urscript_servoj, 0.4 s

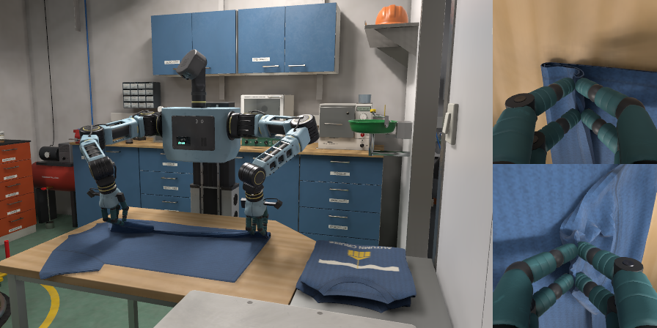R joints 81 28 -97 76 -80 90 47, 463 -136 56, -35 0 -94, -94 0 35, 0, tips 18 -5 128, 19 8 132, -19 5 131, -19 -8 129. L joints 97 69 -122 101 -82 83 29, 366 363 44, -35 0 -94, 94 0 -35, 0, tips 19 8 131, 19 -8 132, -19 -1 130, -19 14 130. Torso joints 713. Base. Camera 1672 752 493, -94 -31 -16, -32 95 0
servoj([1.4092, 0.4882, -1.7006, 1.3188, -1.3950, 1.5763, 0.8181]) # right
rq_move(255) # right
set_thumb([0.018, -0.005, 0.128]) # right
set_index([0.019, 0.008, 0.132]) # right
set_middle([-0.019, 0.005, 0.131]) # right
set_ring([-0.019, -0.008, 0.129]) # right
servoj([1.6977, 1.2088, -2.1221, 1.7707, -1.4308, 1.4406, 0.5081]) # left
rq_move(255) # left
set_thumb([0.019, 0.008, 0.131]) # left
set_index([0.019, -0.008, 0.132]) # left
set_middle([-0.019, -0.001, 0.130]) # left
set_ring([-0.019, 0.014, 0.130]) # left
set_torso([0.713])
set_base([0.000, 0.000, 0.0000])

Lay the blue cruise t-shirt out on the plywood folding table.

servoj([1.3587, 0.3855, -1.7078, 1.1043, -1.3630, 1.6189, 0.7080]) # right
set_thumb([0.019, 0.019, 0.112]) # right
set_index([0.019, -0.035, 0.095]) # right
set_middle([-0.019, -0.035, 0.096]) # right
set_ring([-0.019, 0.027, 0.101]) # right
servoj([1.6595, 1.0870, -2.1497, 1.6184, -1.3465, 1.4521, 0.4515]) # left
set_thumb([0.019, -0.022, 0.110]) # left
set_index([0.019, 0.035, 0.096]) # left
set_middle([-0.019, 0.035, 0.097]) # left
set_ring([-0.019, -0.025, 0.102]) # left
